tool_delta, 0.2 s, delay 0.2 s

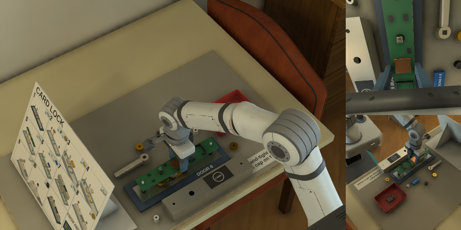R -29 1395 919, 1 100 0, -55 0 83, 45. Camera 2261, -3 79 62, 100 3 0

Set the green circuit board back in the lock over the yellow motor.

R500500518500500500492
